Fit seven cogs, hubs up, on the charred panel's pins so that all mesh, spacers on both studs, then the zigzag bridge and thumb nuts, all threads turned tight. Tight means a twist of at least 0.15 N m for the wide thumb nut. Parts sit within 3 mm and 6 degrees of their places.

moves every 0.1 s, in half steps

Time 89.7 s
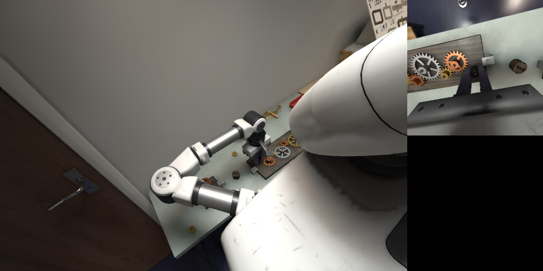C543 R518675378500600500417500445017e445614323

R501512498
R500512500
R500512500
R500512500
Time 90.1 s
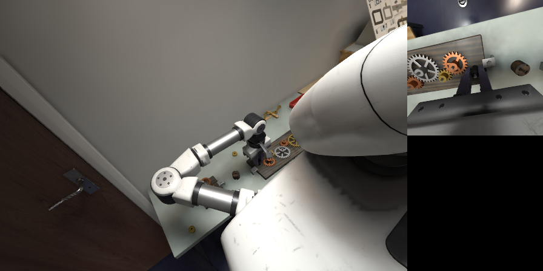C543 R518677378500600500416500445017e445615324

R501512498
R501510498
hold
hold
R500500500500500500500
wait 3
R500500500500500500512
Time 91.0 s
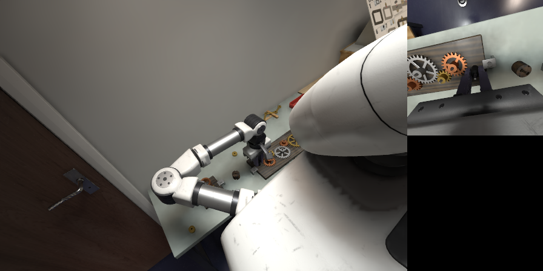C543 R518678378500600500417500445017e445616324

hold
hold
hold
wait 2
R500494500
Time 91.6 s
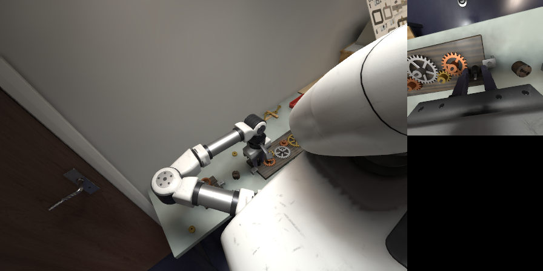C543 R518678377500600500417500445029e445616324

R500480500500498500500
R500460503503492502500
R499436504506480505500
R501428516510472507497
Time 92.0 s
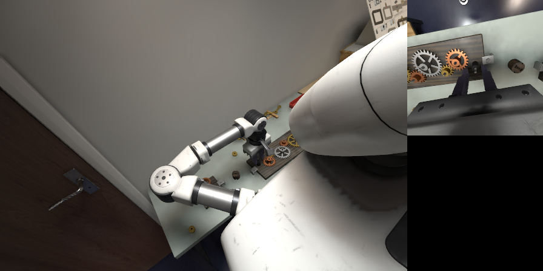C543 R518670378498600502420500440029e446611323

R506440536511470508500
R513462559510472510500
R518482580509470512500
R520494591511466513500
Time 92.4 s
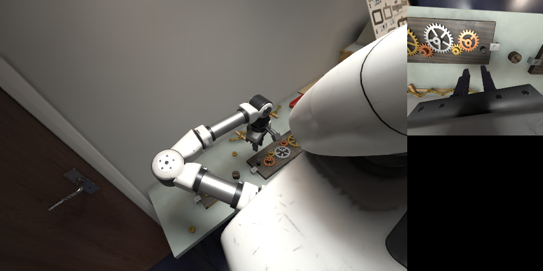C543 R520661389490599508434500424026e451601332

R520500594511466513500e552484588
R520500594509466514500e551510592
R521502593509466514500e558510590
R521502593508466516500e565498583
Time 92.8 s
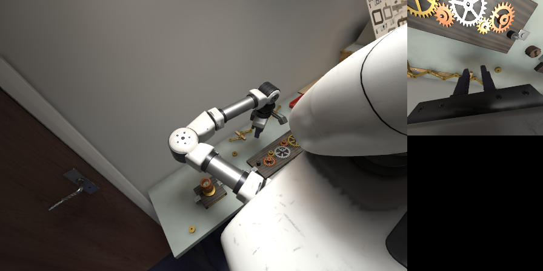C543 R525661408479597510455500411026e462600350

R521500593508466516500
R521500593508466516500
R520502591507466518500
R520506591504466518500
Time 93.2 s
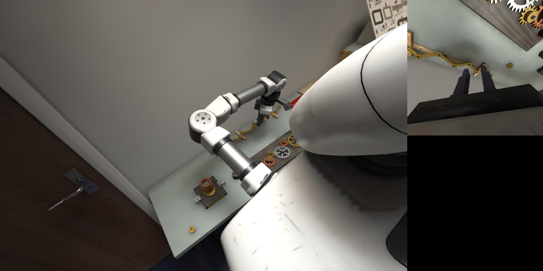C543 R529661426466594508478500403026e478599366

R519516589503466517500e596510566
R516532579503466517500e593518559
R512552561503468517500
R509562539502472514500
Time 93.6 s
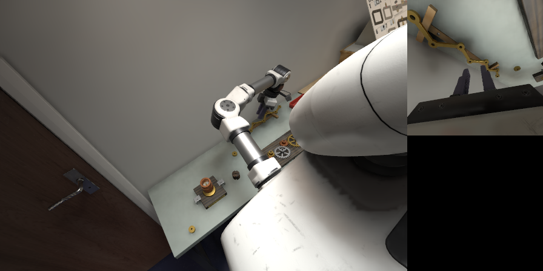C543 R533666442454589499502500400026e496603378

R503556520500480510500
R499540504501490506500
R498520499500496503500
hold
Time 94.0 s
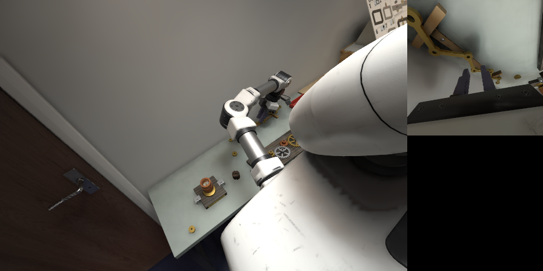C543 R533675444450587495512500401026e501608382

hold
hold
R496510505
R494520508
R495526506
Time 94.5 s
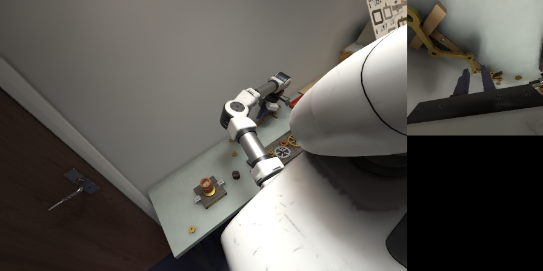C543 R532677445450587495512500401026e501609382

R499524504
R499520502
R499518502
hold
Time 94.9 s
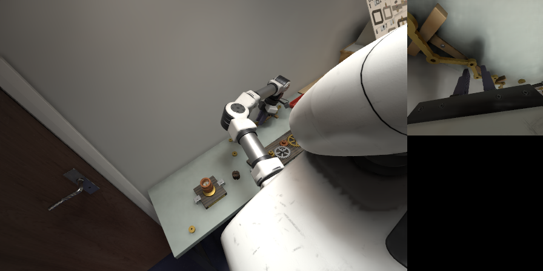C543 R532681446450587494512500401026e502612383

R500504500
hold
R500500500500500500474
hold
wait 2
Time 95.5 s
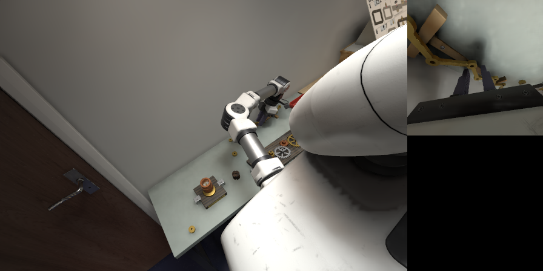C543 R532681446450587495512500401024e502612383

hold
hold
hold
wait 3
R501480498
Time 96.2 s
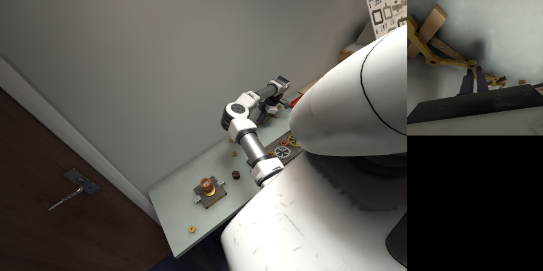C543 R532681446450587494512500401008e502612383

R504458495
R511430481
R524418461
R540426435
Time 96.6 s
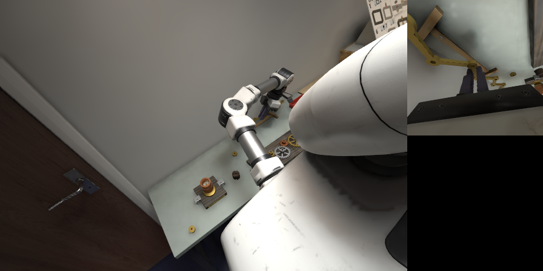C543 R535668440451587495512501401008e501605381

R552446416
R558470404
R562484399
R564496396
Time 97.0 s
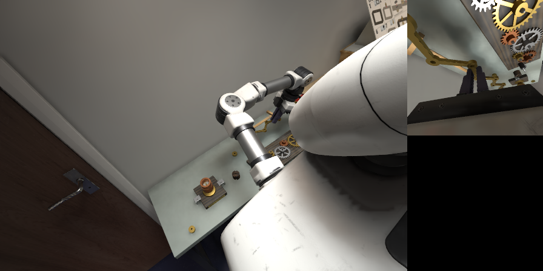C543 R547662421450587495511501401008e499598378

R563502397
R557512406
R551518418498502499500
R535526446
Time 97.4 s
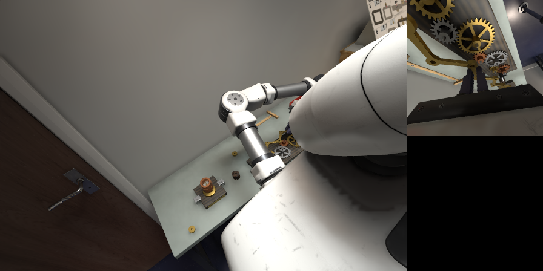C543 R558665403451587496510501401008e502597378

R519528471
R506520489
R502508497
hold
hold
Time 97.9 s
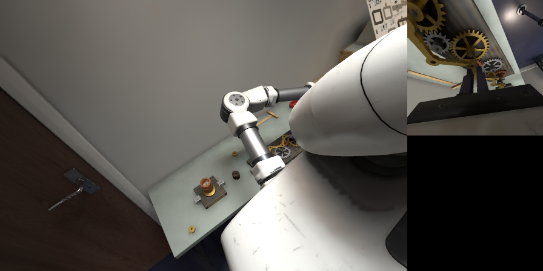C543 R559669401451587495511501401008e503599379

R501502498
R501506498500498503500
R501508498
R502508501
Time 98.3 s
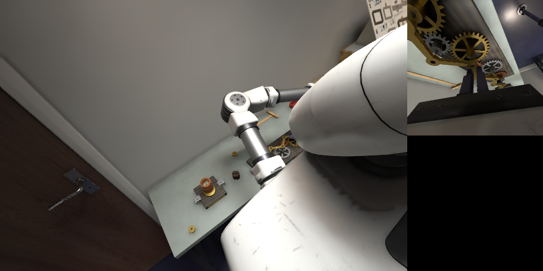C543 R560670401450586495511501401008e504599380

R500508500500498500500
R500508500
R500508500
R500508500
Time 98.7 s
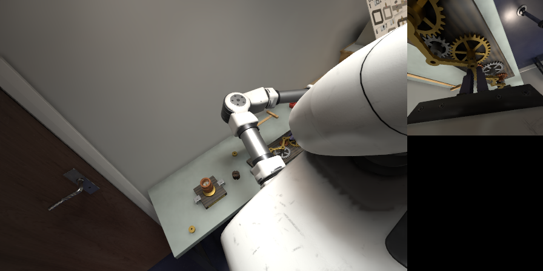C543 R560672401450587495512501401008e504600380

R500508500
R500508500
R500508500
R500508500
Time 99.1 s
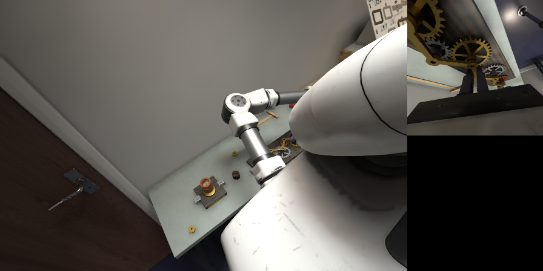C543 R560674401450587495512501401008e504602381

R500506500
hold
hold
R500500500
hold
hold
hold
R500498500
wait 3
R500500500500500500511
hold
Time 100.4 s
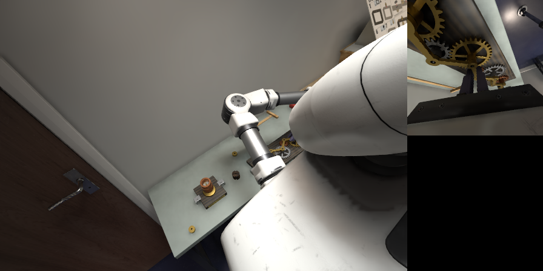C543 R560674401450587494512501401008e504602381

hold
hold
hold
hold
R500496500
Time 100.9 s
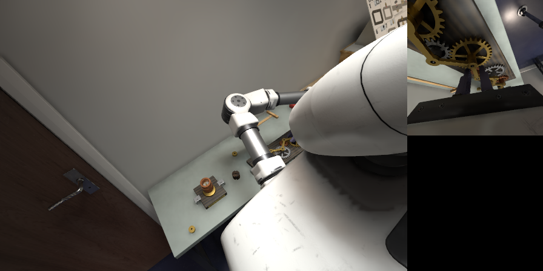C543 R560674401450587494512501401019e504602381

R498482499
R492466494501496498500
R472456477502492494500
R448456459502486491517
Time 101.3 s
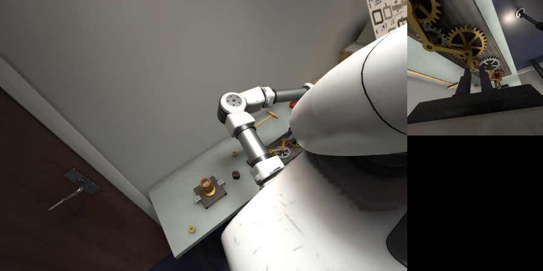C543 R556667398453588494516501401019e500598378

R424464444500482490500
R413476436500480490500
R408488430503480490500
R406494428503480490500
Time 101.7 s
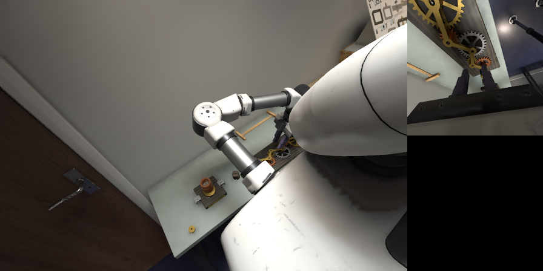C543 R539663385460591490529502404036e480593364

R406496428501480488500
R407498431503480490500
R407500431503478490500
R408502430503478490500
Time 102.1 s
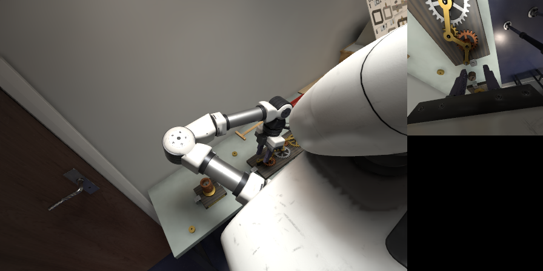C543 R519663371469594487542501409036e460593341

R408502430503480490500e420528352
R407500431504482491500e433534341
R405500433506480492500
R407500434506480492500
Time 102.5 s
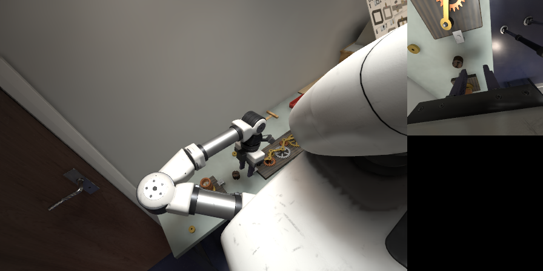C543 R500663357478597487555501416036e446599309

R407502434506480492500
R407500434507480490500e514526319
R405500433506480492500e535514322
R405500433506480492500e547524338
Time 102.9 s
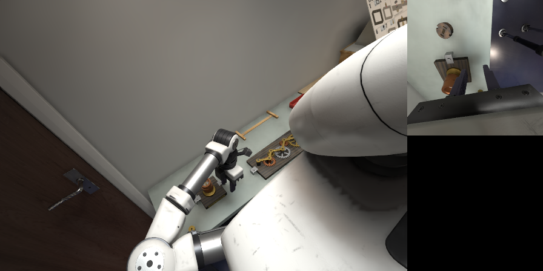C543 R481663343486598489566501424036e448605272

R405502433506480492500e555532354
R405502433508480493500e569512369
R407504434508480493500e570508388
R406510436508480493500
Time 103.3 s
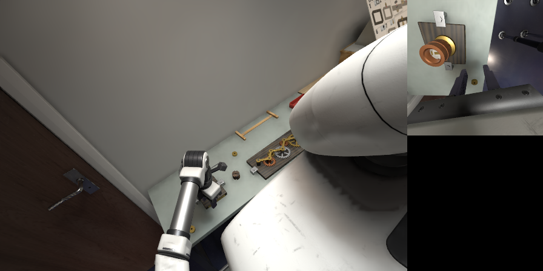C543 R462664329494600493575500434036e461610245

R405520437508480493500
R409530438509480494500
R423544446508482496500
R441556459507484498500
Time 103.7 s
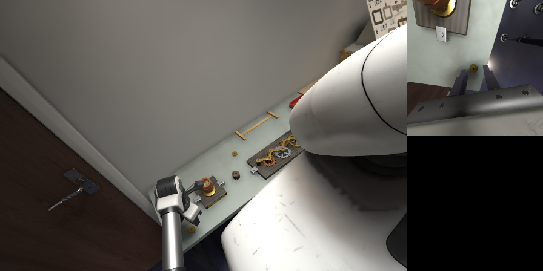C543 R445671317499600498584500445036e471619232

R465554479504488498500
R485544494503492500500
R497524500
hold
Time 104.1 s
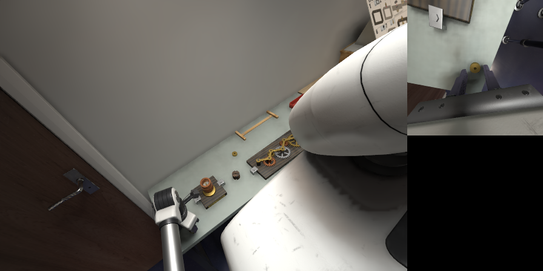C543 R442679315500600500586500449036e473625230

R500500500500500500500
hold
R500502500
R500514500
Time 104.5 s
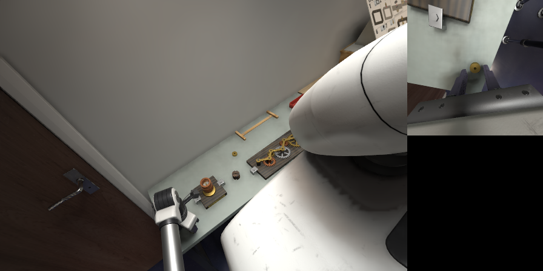C543 R442679315500600500586500449036e473625230

R500526497
R500530497
R498524499
R500514500
